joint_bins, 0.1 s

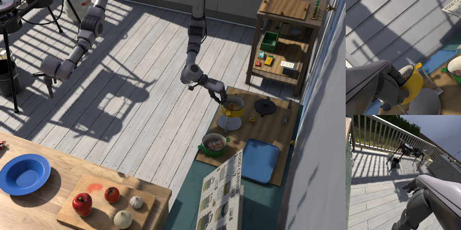R joints 53 6 33 -20 -109 142, 576 -420 260, 13 -3 -99, -84 -53 -9, 96, tips 15 -12 123, 26 105 124, 5 106 125, -16 106 122, -40 102 103. L joints -11 -1 86 -66 -72 97, 365 415 145, 10 42 -90, -20 -88 -43, 0, tips 15 -39 123, 21 -52 125, 5 -51 125, -12 -43 56, -28 -40 51. Torso joints 708. Base. Camera 1830 454 1500, -69 -14 -71, -20 98 1

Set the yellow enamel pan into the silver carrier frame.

128 128 128 128 128 128 255 128 128 128 128 128 128 128 128 128 128 128 128 128 128 128 129 128 121 126 130 134 0 128 128 128 128 128 128 128 128 128 128 128 128 128 128 128 128 128 128 128
